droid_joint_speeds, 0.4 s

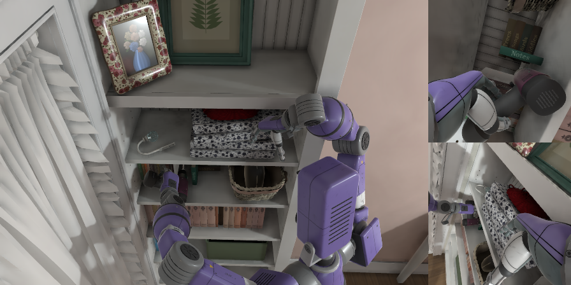R joints 162 21 -82 73 -69 113 -122, 286 -56 1586, 0 0 -100, 100 0 0, 96, tips 15 -12 123, 23 106 124, 6 106 125, -10 40 66. L joints -41 147 36 94 -6 -10 95, 631 132 1270, 73 6 -69, -44 81 -39, 35, tips 17 -22 124, 22 -72 125, 5 -73 125, -12 -77 121. Torso joints 540. Camera -147 557 2285, 55 -50 -68, -68 -73 -1

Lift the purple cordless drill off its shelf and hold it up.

[0.00, 0.00, 0.00, 0.00, 0.00, 0.00, 0.00, 0.00, 0.000, 0.000, 0.000, 0.000, 0.000, 0.000, 0.000, 0.000, 0.000, 0.000, 0.000, 0.000, 0.18, -0.02, -0.09, 0.47, 0.05, -0.62, -0.63, 0.78, 0.000, 0.000, 0.000, 0.000, 0.000, 0.000, 0.000, 0.000, 0.000, 0.000, 0.000, 0.000, 0.001]
